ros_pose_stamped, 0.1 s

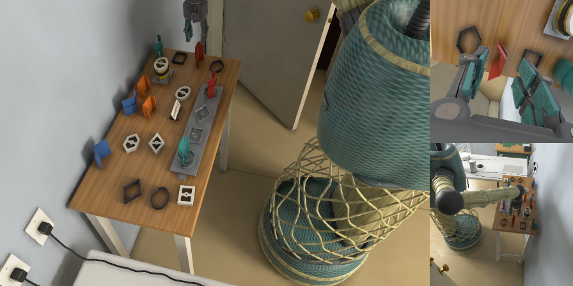R 616 -414 990, 0 1 -100, 97 -26 0, 46. Base. Camera 539 725 1811, 0 -60 -80, -100 -1 1
pose: {position: {x: 0.6158, y: -0.4138, z: 0.9898}, orientation: {x: -0.792, y: -0.610, z: -0.002, w: 0.004}}
gripper: {position: 0.0464}
base: {forward: 0.0000, left: 0.0000, turn_left: 0.000}

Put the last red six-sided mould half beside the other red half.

pose: {position: {x: 0.6225, y: -0.4294, z: 0.9873}, orientation: {x: -0.795, y: -0.607, z: 0.001, w: -0.001}}
base: {forward: 0.0001, left: 0.0000, turn_left: 0.000}
